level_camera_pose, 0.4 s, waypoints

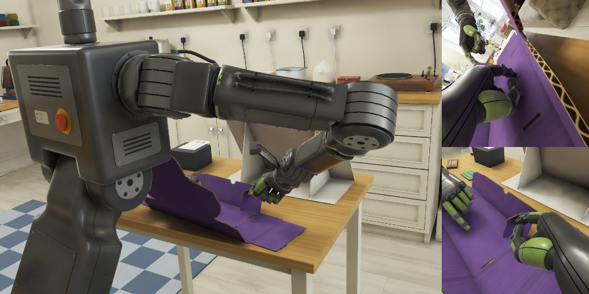R 44 471 999, -56 82 11, 18 -1 98, 0, tips 33 78 94, 28 111 121, 5 40 64, -10 38 58, -22 38 55. L -114 541 1135, 44 90 -2, -62 32 71, 0, tips 33 -78 95, 29 -110 121, 5 -40 64, -10 -38 59, -22 -37 54. Base. Camera 1335, -2 29 96, 100 8 0
R511618500444582511518499598000t500500500i500500500m500500500r500500500l500500500 L471635534544590498438532571000t500500500i500500500m500500500r500500500l500500500 B500500500

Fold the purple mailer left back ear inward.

R514611489438578507521507598000t500501500i501500500 L471637534542591500437529572000i501513504l500500501
